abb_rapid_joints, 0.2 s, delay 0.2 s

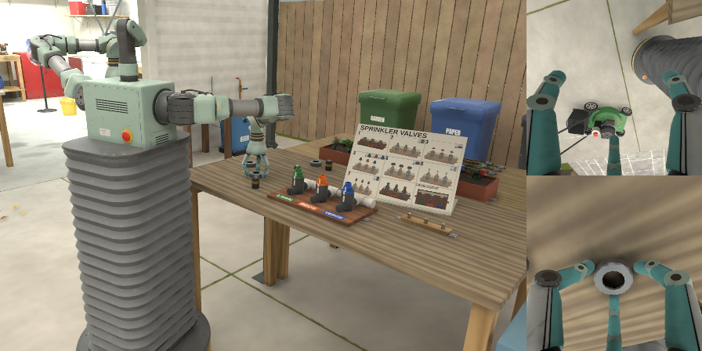R joints 89 43 -110 97 -117 82 12, 505 -247 22, 0 0 -100, -94 -33 0, 65, tips 0 -41 147, 35 20 146, -35 20 147. L joints -9 116 26 120 -95 108 -86, 334 386 313, 0 0 -100, 0 -100 0, 142, tips 0 82 147, 71 -41 147, -71 -41 147. Torso joints 398. Base. Camera -1131 -1144 644, 84 44 -32, 47 -88 2
T_ROB_R: MoveAbsJ [89.4,42.6,-110.3,97.2,-117.0,82.3,12.2], vmax, fine, tool0;
T_ROB_R: g_MoveTo 64.8;
T_ROB_R: Set_thumb [0.0,-40.9,146.6];
T_ROB_R: Set_index [34.8,20.2,146.4];
T_ROB_R: Set_middle [-34.7,20.1,146.7];
T_ROB_L: MoveAbsJ [-9.4,116.3,26.1,120.5,-94.7,108.3,-86.2], vmax, fine, tool0;
T_ROB_L: g_MoveTo 142.1;
T_ROB_L: Set_thumb [0.0,82.0,146.6];
T_ROB_L: Set_index [71.1,-41.1,146.5];
T_ROB_L: Set_middle [-71.1,-41.0,146.5];
Set_torso [398.3];
Set_base [0.0,0.0,0.0];

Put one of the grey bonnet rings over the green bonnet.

T_ROB_R: MoveAbsJ [89.0,42.6,-110.3,97.1,-117.2,82.0,12.4], vmax, fine, tool0;
T_ROB_R: g_MoveTo 40.0;
T_ROB_R: Set_thumb [0.0,-34.2,146.4];
T_ROB_R: Set_index [29.2,16.5,146.1];
T_ROB_R: Set_middle [-28.4,16.9,146.5];
Set_base [0.0,-0.1,0.0];
